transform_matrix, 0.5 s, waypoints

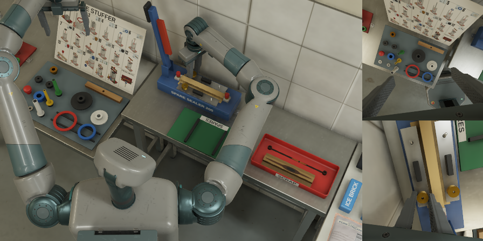R 717 -211 903, 2 3 -100, -65 76 1, 26. L 681 231 1192, 0 0 -100, 0 -100 0, 128. Base. Camera -488 -181 2447, 53 1 -85, 0 -100 -2
right matrix: -0.763 -0.646 0.022 0.717 -0.645 0.763 0.034 -0.211 -0.038 0.012 -0.999 0.903; gripper: 0.026
left matrix: 1.000 0.001 -0.002 0.681 0.001 -1.000 0.002 0.231 -0.002 -0.002 -1.000 1.192; gripper: 0.128
base: 0.000 0.000 0.000

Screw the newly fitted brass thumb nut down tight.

right matrix: -0.121 -0.992 0.024 0.717 -0.992 0.122 0.040 -0.211 -0.042 -0.019 -0.999 0.904; gripper: 0.041
left matrix: 1.000 0.001 -0.001 0.681 0.001 -1.000 0.002 0.231 -0.001 -0.002 -1.000 1.192
